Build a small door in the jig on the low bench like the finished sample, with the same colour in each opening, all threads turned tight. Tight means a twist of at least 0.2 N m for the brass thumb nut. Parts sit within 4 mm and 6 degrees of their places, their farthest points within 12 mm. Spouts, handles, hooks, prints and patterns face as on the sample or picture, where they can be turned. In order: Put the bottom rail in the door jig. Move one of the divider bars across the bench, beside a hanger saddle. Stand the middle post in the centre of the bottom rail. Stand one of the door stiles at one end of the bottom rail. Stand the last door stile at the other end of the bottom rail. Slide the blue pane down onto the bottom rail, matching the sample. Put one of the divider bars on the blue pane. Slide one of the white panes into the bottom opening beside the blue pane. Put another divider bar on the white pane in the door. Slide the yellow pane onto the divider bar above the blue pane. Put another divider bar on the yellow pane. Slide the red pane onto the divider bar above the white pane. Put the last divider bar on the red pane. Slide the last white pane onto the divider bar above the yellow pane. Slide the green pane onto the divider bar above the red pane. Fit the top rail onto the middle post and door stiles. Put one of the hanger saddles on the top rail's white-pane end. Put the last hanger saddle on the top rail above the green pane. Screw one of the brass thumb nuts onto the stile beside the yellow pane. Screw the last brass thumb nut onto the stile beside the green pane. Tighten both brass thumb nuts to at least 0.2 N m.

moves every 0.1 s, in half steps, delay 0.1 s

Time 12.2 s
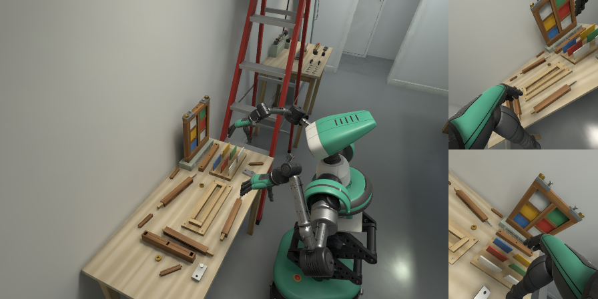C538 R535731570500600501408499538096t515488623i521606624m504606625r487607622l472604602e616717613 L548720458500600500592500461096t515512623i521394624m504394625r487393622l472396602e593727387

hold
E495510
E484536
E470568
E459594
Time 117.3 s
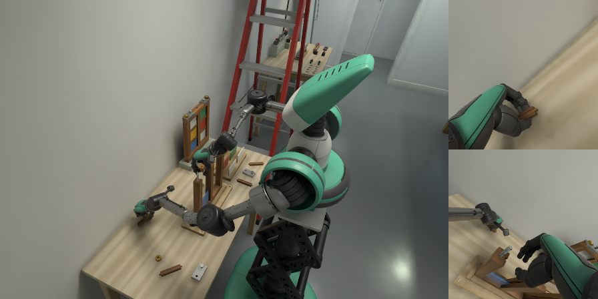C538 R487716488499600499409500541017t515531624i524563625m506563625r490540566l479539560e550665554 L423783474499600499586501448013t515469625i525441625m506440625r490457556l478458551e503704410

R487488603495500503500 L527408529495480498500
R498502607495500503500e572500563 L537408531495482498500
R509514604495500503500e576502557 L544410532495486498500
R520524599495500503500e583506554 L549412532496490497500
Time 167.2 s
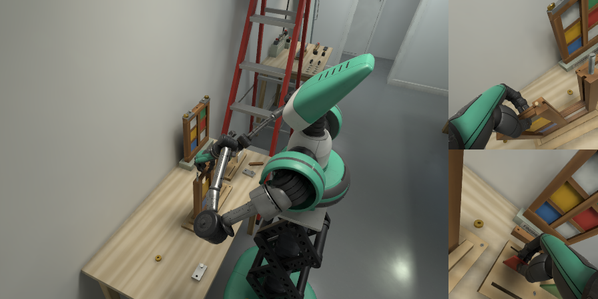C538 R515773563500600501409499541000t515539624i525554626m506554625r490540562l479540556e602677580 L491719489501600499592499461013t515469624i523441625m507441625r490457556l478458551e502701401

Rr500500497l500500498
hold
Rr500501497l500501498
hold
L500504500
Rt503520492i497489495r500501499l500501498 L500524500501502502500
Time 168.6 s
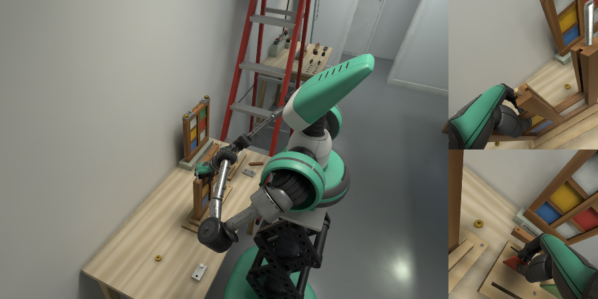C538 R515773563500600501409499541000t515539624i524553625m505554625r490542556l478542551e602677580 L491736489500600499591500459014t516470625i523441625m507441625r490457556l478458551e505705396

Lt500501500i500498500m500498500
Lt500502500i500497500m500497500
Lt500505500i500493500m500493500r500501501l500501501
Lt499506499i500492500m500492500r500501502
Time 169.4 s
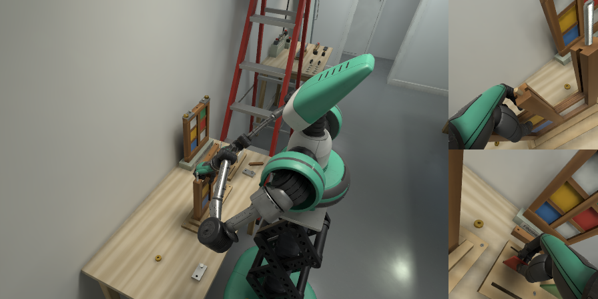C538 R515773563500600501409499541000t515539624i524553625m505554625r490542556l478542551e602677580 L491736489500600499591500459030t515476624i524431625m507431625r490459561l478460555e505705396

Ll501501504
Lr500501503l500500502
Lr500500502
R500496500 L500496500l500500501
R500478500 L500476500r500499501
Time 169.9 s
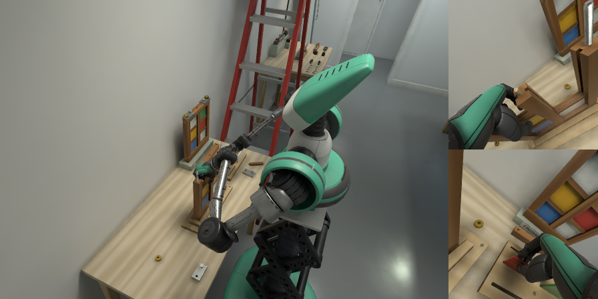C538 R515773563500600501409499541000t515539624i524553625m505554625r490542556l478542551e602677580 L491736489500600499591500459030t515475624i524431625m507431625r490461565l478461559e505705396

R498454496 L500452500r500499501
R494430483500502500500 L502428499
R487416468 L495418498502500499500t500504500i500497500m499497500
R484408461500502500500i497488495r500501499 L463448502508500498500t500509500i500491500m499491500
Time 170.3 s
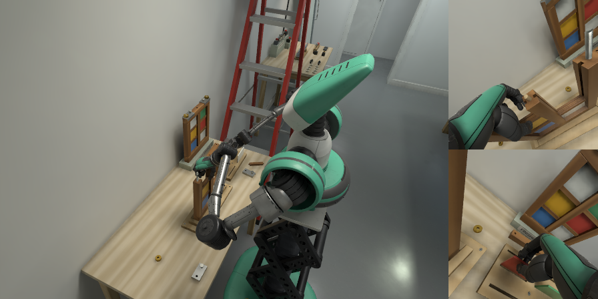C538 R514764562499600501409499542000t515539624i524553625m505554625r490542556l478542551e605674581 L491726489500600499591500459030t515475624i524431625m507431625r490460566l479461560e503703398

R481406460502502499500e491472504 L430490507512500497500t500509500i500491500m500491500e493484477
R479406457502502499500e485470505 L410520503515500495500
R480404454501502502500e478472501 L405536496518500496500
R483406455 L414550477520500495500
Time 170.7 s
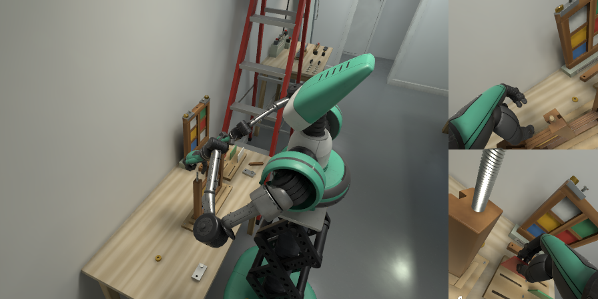C538 R510741552499600502410498544000t515539624i525553625m505554625r490543556l478542551e602667582 L476722490502600508591501459048t515484624i524422625m507422625r490460566l479461560e502699393

R483406455500502500500 L429556458520500495500
R484406452502502499500 L457562436516500497500
R483406450 L482564420513500498500
R484408448 L505560412509500500500
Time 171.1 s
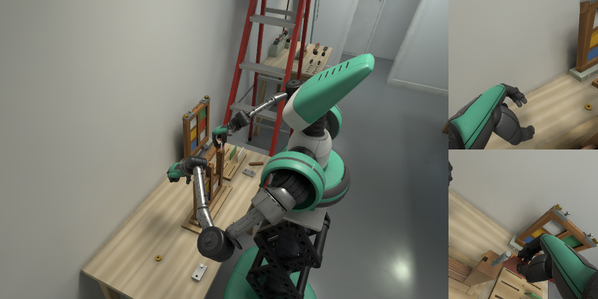C538 R507723543498600502411497545000t515539624i525553625m505554625r490543556l478542551e598663582 L464733482506598519591503458049t515485624i524421625m507421625r490460566l479461560e507699381

R486410447e454466491 L518554412506500499500
R488412446e449460486 L528550414
R487412444 L534548413500500500500
R488416437 L537546414498500501500
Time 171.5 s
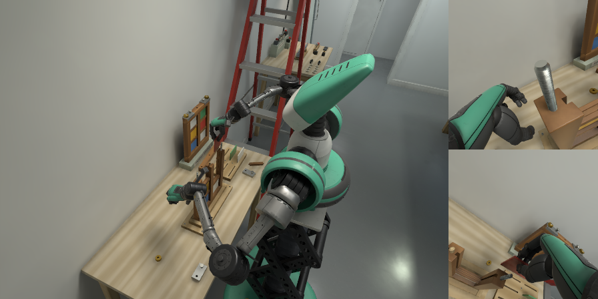C538 R504704532498600503411497545000t515539624i525553625m505554625r490543556l478542551e587656580 L467745464506597524591505458049t515485624i524421625m507421625r490460566l479461560e517693362

R490424432499498498500 L538544416496500502500
R496446422497496499500 L540544417494500501500
R502474420496494497500i496487495e444476467 L542544416492500502500
R504510438498494496500 L540544417492500502500
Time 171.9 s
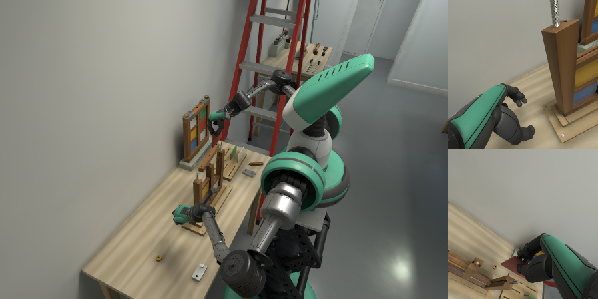C538 R502688517499600502410498544000t515539624i525553625m505554625r490543556l478542551e575649574 L475754445505597522591505458049t515485624i524421625m507421625r490460566l479461560e524679349

R503538465499494498500 L540546417490502502500
R501548488 L538546418488502503500
R497542499 L536546421486500502500
R497538504 L529548422482500504500
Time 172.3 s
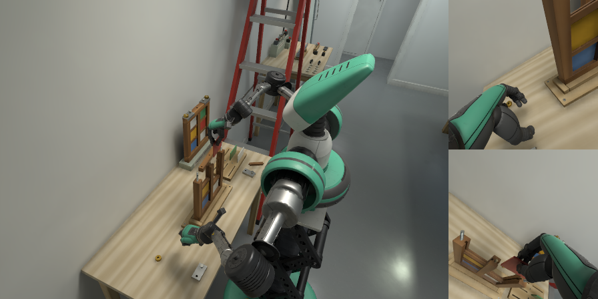C538 R502695507500600501408500540000t515539624i525553626m505554625r490543556l478542551e568651570 L485765424503599513590503457049t515485624i524421625m507421625r490460566l479461560e526664345

R496534502 L524548424481500507500
R498520501 L517538439485500505500
L512528459488500503500
L505514478
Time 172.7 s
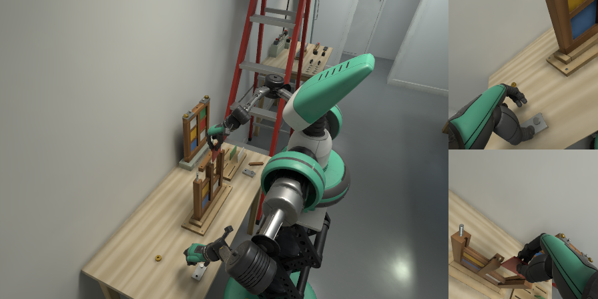C538 R501701508500600501408500540000t515539624i525552626m505554625r490543556l478542551e568654571 L490775409499600502590501456049t515485624i524421625m507421625r490460566l479461560e526663345

L504504494
hold
hold
hold
hold
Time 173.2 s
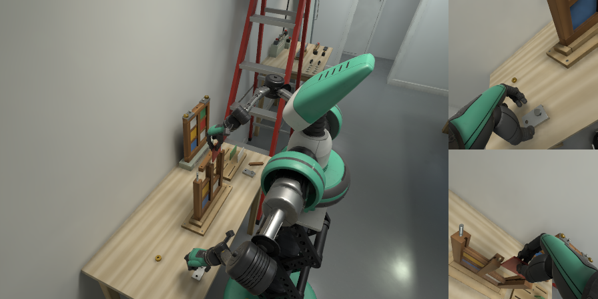C538 R502701508500600501408500540000t515539624i525552626m505554625r490543556l478542551e568654571 L490776408499600500590501456049t515485624i524421625m507421625r490460566l479461560e526663345

hold
R498496505492510506500 L500514500
R496496511486516513500 L500528500
R500502509489512510500 L500536500
R502508504 L500538500497502499500
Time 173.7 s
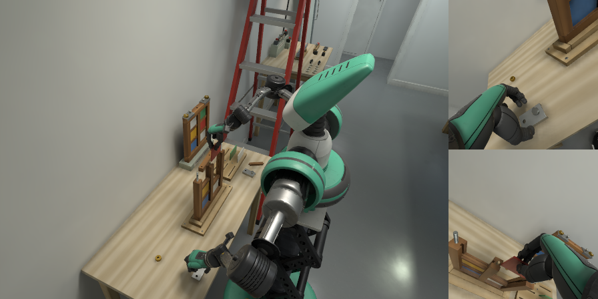C538 R501701509494600494412497547000t515539624i525553626m505554625r490543556l478542551e571655573 L490781408499600500590501456049t515485624i524421625m507421625r490460566l479461560e527668345

R500510500 L500536500
R498510501 L498528501t500497500i500503500m500502500
R501508502502500499500 L498516501t500495500i500505500m500504500
Lt500495500i500505500m500504500
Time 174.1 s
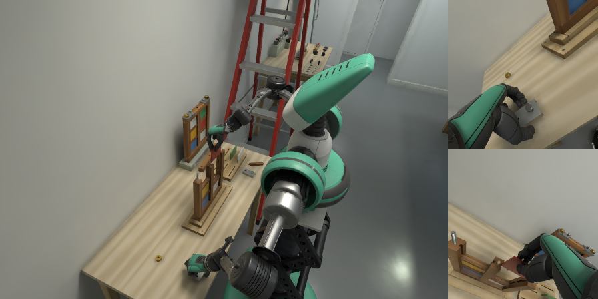C538 R501703509494600494412498548000t515539624i525553626m505554625r490543556l478542551e571656573 L490787408499600499590500455046t515484624i524423625m507422625r490460566l479461560e529674345

R499504498505500497500 Lt500495500i500505500m500504500
R497506495507500497500 Lt500496500i500505500m500504500
R497508493507500497500 Lt500496500i500505500m500504500
R497508495507500497500e483490488 Li500505500m500504500
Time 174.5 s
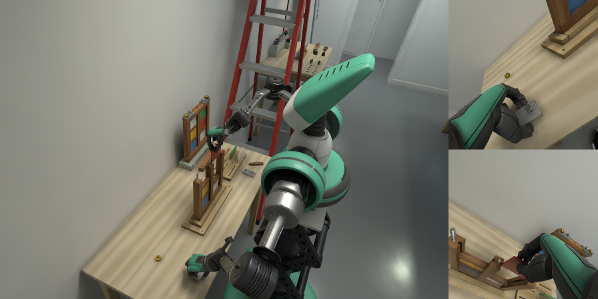C538 R501704509496600499412497548000t515539624i525552626m505554625r490543556l478542551e568656571 L490787408499600499590500455037t515480624i524428625m507428625r490460566l479461560e529674345

R498508496507500497500 Lt500499500i500505500m500504500
R498506496 Lt500501500i500506500m500504500
R499504498502500499500 Li500506500m500499500
Lt500494499i500503499m500501499
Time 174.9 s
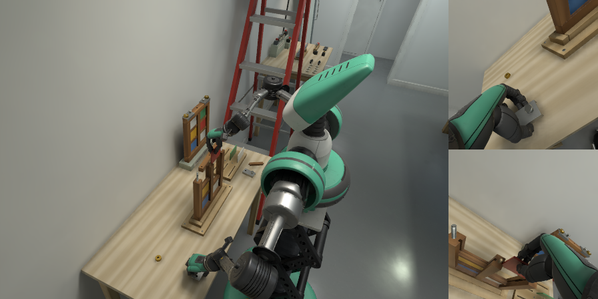C538 R501706508498600502412497548000t515539624i525552626m505554625r490543556l478542551e566655569 L489787408499600499590500455036t515482625i524431626m507431625r490460566l479461560e529674345

Lt501484497i499505498m499504498r500500498l500500498
Lt502477495i499508497m499509497r500500497l501500497
Li498510497
Lm500509497r500500497l501499497
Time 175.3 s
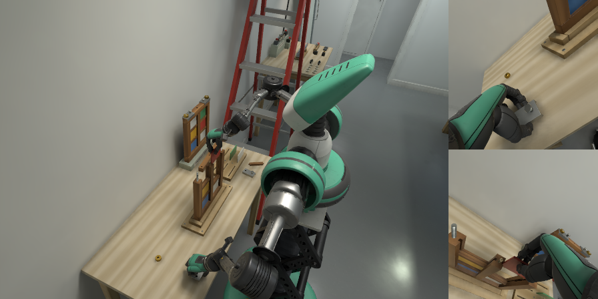C538 R501706508498600502412497547000t515539624i525553626m505554625r490543556l478542551e566655569 L490787408499600499590500455032t515478624i524431625m506431624r490460564l479461558e529674345

Lr500500497
Ll501500498
Lr500500497l500500498
hold
R500502500 Lr499500497l500500498
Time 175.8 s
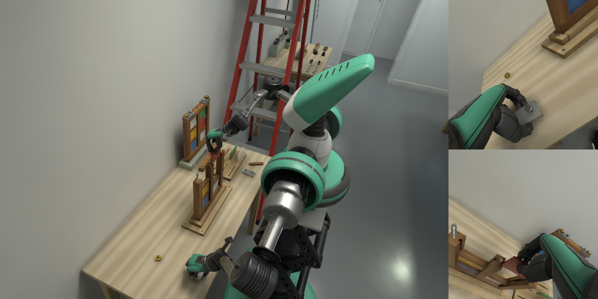C538 R501706508498600502412497547000t515539624i525553626m505554625r490543556l478542551e566655569 L490787408499600499589500455032t514478624i523431625m506431624r491460560l479460554e529674345

R500522500499494498500t504521492
R499546498496490497500 Li499510498r500499498l500499498
R497564499496492497500
R498576501
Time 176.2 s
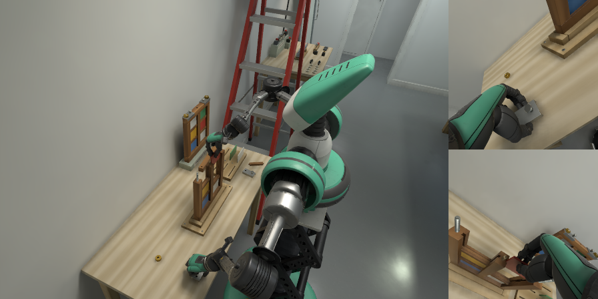C538 R500714508500600501410499543000t515538625i525553626m505553625r490543556l478542551e567660570 L490787408499600499589500455032t514478624i523431625m506431624r490459557l479460552e529674345

R500582500e499534498 Lr499499499l500499499
R500582500500498500500e498532496
R500576500e497532495
R500568500e497530495 Lr500498499
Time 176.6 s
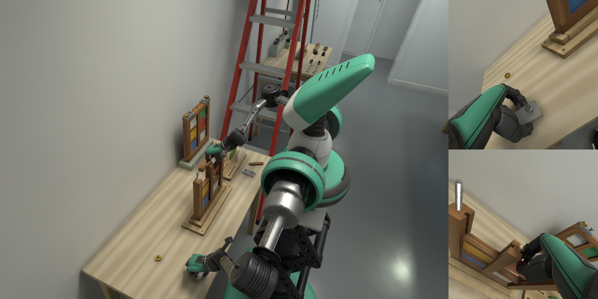C538 R500730508500600501409500542000t515538625i525553626m505553625r490543556l478542551e567665569 L490787408499600499590500455032t515478624i523432625m506431624r490459556l478459551e529674345

R500550500
R500532500t503516494i497490496m501494497
R500516500t501506498i499497499m500498499
Rt500499500i500501500m500501500
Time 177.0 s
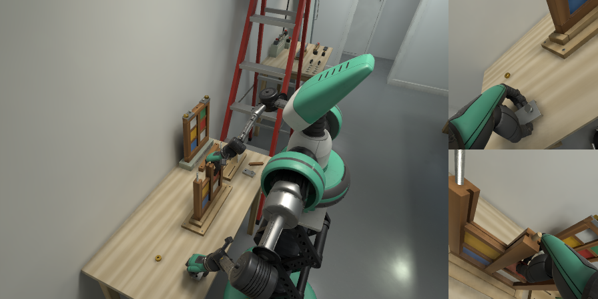C538 R500740508500600501409500542000t515538625i525553626m506554625r490543556l478542551e566671568 L490787408499600499590500455032t515478624i523432625m506431624r490457556l478459551e529674345

Rt500499500i500501500
Rt500498500i500502500m499502500
Rt500498500i500502500m499502500
Rt500495500i500507500m500506500r500499501l500499501
Rt500495500i499508500m501507500r500499502
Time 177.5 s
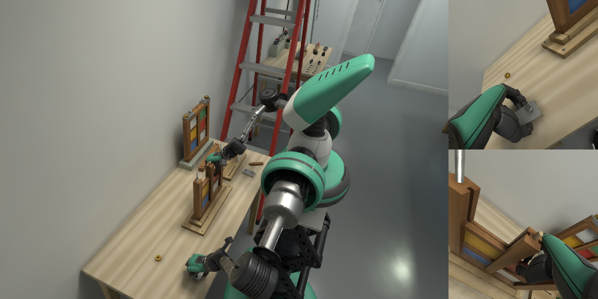C538 R500740508500600501409500542005t515535625i525555626m505556625r490543556l478542551e566671568 L490787408499600499590500455032t515478624i523432625m506431624r490457556l478459551e529674345

Rr500499505l501498505
Rr500499504l501499504
Rr500499507l501498504
Rl500499505
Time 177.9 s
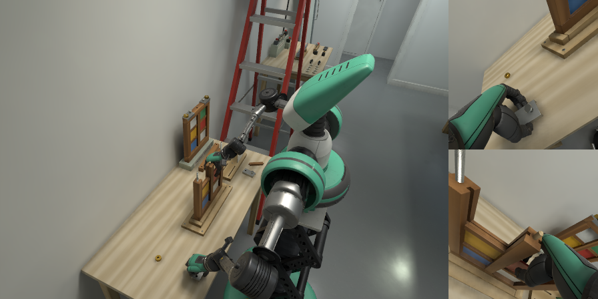C538 R500740508500600501409500542017t515531625i524563626m506562625r490541560l479540554e566671568 L490787408499600499590500455032t515478624i523432625m506431624r490457556l478459551e529674345

Rr500499505
Rr500500502
Rr500500501
hold
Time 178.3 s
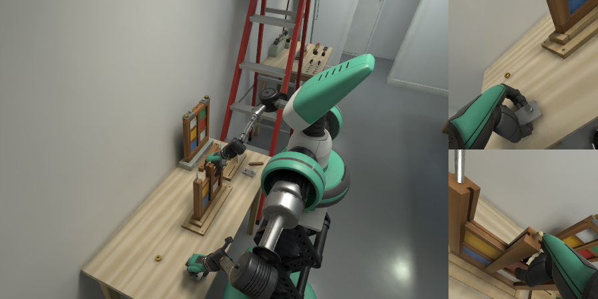C538 R500740508500600501409500542017t515530625i524563626m506563625r490540566l478539559e566671568 L490787408499600499590500455032t515478624i523432625m506431624r490457556l478459551e529674345

hold
R500474500
R500448500
R500422500
R499410503t500498500i500502500m501502500e503452507
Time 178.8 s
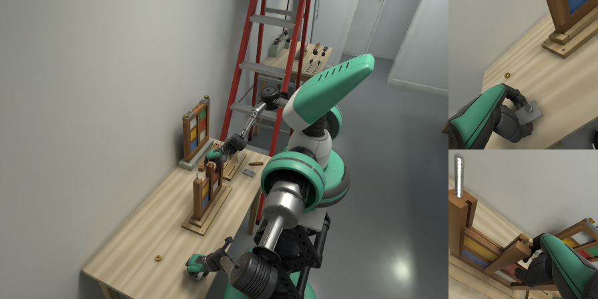C538 R501733508500600501409500542017t515530625i524563626m506563625r490540566l478539559e567669569 L490787408499600499590500455032t515478624i523432625m506431624r490457556l478459551e529674345

R489420519t500494500i500506500m501507500
R479442539500498500500
R467474566501496502500
R462502589
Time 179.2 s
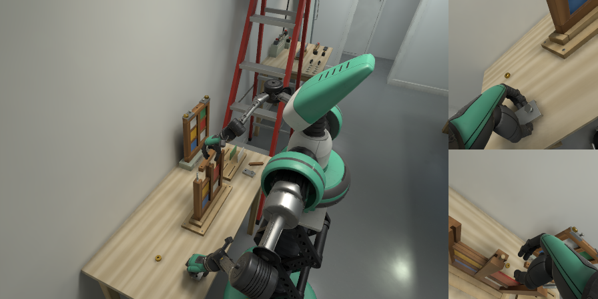C538 R497717514499600501409499541028t515525625i524568626m507569625r490540566l478539559e570660572 L490787408499600499590500455032t515478624i523432625m506431624r490457556l478459551e529674345

R470518600501502502500
R489526603502508504500
R510530601504516503500e558504524
R530534596504522503500e558504519
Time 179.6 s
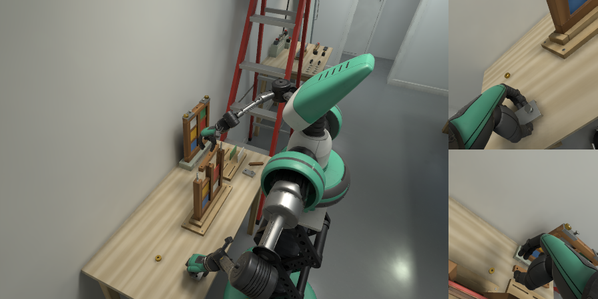C538 R493722536498600502410497544030t515525625i524569626m507570625r490540566l478539559e580662577 L490787408499600499590500455032t515478624i523432625m506431624r490457556l478459551e529674345

R544536588504528503500e559510516
R556540582501532502500e560510514
R566542573500534500500
R572542568502534499500
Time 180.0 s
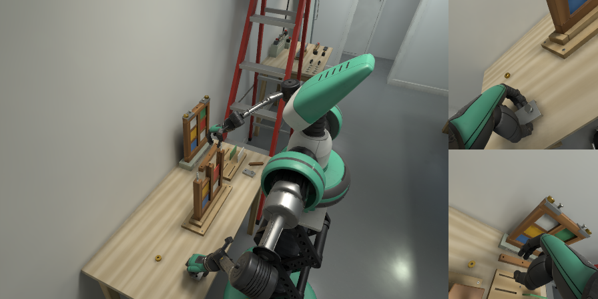C538 R505731557497600503424496565030t515525625i524569626m507570625r490540566l478539559e597664582 L490787408499600499590500455032t515478624i523432625m506431624r490457556l478459551e529674345

R577542561502534499500
R581544555502532499500
R582546552500532500500
R582546547500532500500
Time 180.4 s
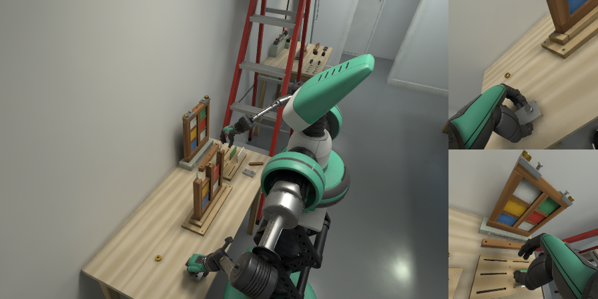C538 R523741569498600504442495581030t515525625i524569626m507570625r490540566l478539559e611666582 L490787408499600499590500455032t515478624i523432625m506431624r490457556l478459551e529674345

R585548544500534500500
R586550541499534498500
R585554539499534498500
R583558536499532498500
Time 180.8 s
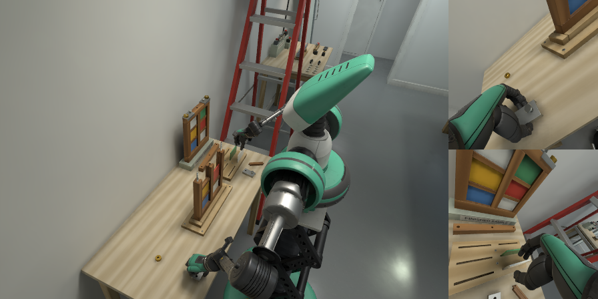C538 R539750577499600504462496592030t515525625i524569626m507570625r490540566l478539559e620667581 L490787408499600499590500455032t515478624i523432625m506431624r490457556l478459551e529674345

R581562530499526498500
R576568526498522501500
R565576520496516502500
R549580514496512500500e487510502
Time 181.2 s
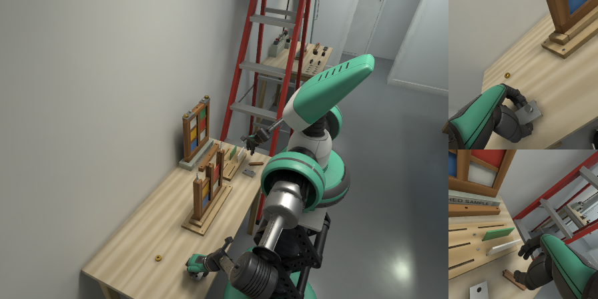C538 R557765583499600503480497598030t515525625i524569626m507570625r490540566l478539559e627667580 L490787408499600499590500455032t515478624i523432625m506431624r490457556l478459551e529674345

R526570508496508500500
R505552502497506499500
R501530497
hold
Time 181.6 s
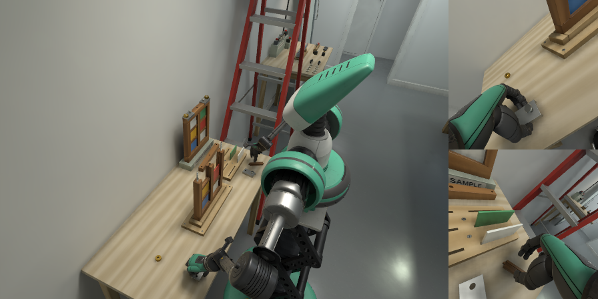C538 R561779585500600500486500599030t515525625i524569626m507570625r490540566l478539559e622671580 L490787408499600499590500455032t515478624i523432625m506431624r490457556l478459551e529674345

hold
hold
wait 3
R501516497501500502500
R502532495
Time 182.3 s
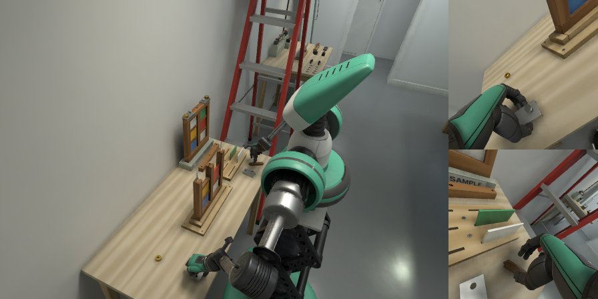C538 R561779585500600500486500599030t515525625i524569626m507570625r490540566l478539559e622671580 L490787408499600499590500455032t515478624i523432625m506431624r490457556l478459551e529674345

R501538497
R500534500
R500522500
hold
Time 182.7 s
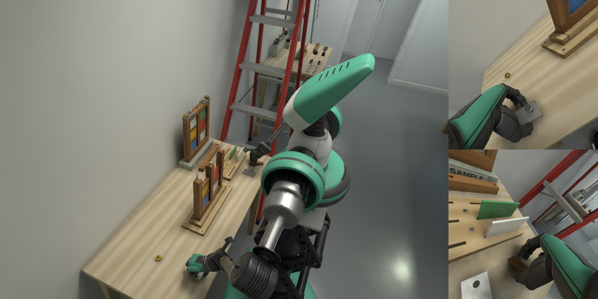C538 R562786584499600500486500599030t515525625i524569626m507570625r490540566l478539559e618675580 L490787408499600499590500455032t515478624i523432625m506431624r490457556l478459551e529674345

hold
Rt500505500i500496500m500497500
Rt500507500i500493500m500495500
hold
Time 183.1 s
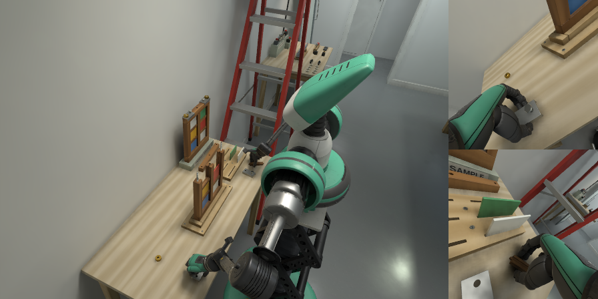C538 R562787584499600500486500599025t515526625i524566626m507567625r490540566l478539559e617675580 L490787408499600499590500455032t515478624i523432625m506431624r490457556l478459551e529674345

Rt500507499i500493499m500495500
Rt500507499i500493499m500495500
Ri500494500m500495500
Rt500501500i499500500m500495500
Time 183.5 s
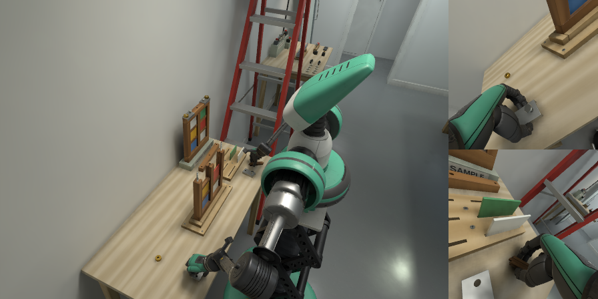C538 R562787584499600500486500599016t515530625i524560626m507562625r490540566l478539559e617675580 L490787408499600499590500455032t515478624i523432625m506431624r490457556l478459551e529674345

Rt501505499i499498499m499498499
Rt501513496i499494497m499496497r500500498l501501498
Rt502521493i499490496m499493496r500500497
Rt502522492i498490496m500492496l501501497
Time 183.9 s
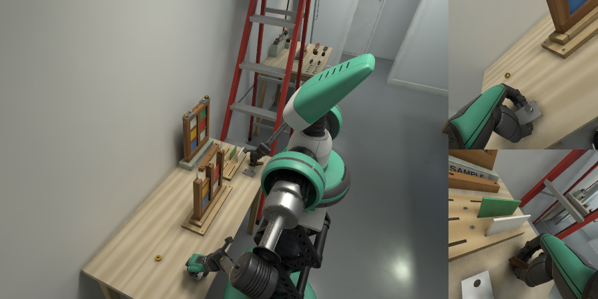C538 R562787584499600500486500599014t515531625i524559625m506561625r490540565l479539558e617675580 L490787408499600499590500455032t515478624i523432625m506431624r490457556l478459551e529674345

Rr500500497
Rt502520493i498490497m499491497r500500497l500500498
Rl500500498
Rr500500497l500500498
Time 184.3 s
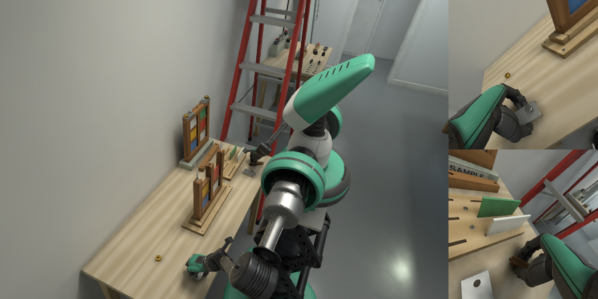C538 R562787584499600500486500599013t515532624i524559625m506561625r490540561l479540556e617675580 L490787408499600499590500455032t515478624i523432625m506431624r490457556l478459551e529674345

R498496501
R497478499i498489496m500491496r500501497l500501498
R493458494500496500500
R478440482504486500500
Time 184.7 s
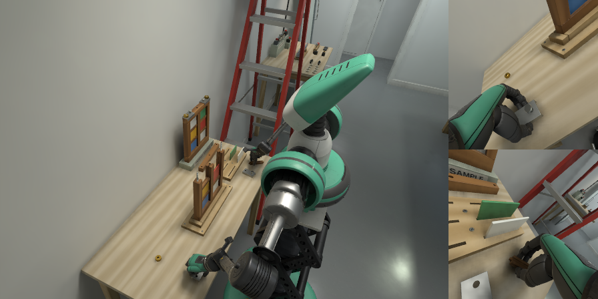C538 R561784584499600500485500599013t515532624i524559626m506561625r490541558l478540553e618674580 L490787408499600499590500455032t515478624i523432625m506431624r490457556l478459551e529674345

R461430470509476500500r500501498l500501498
R446426461509472500500
R438428458507472501500
R434430458505472502500r499501499
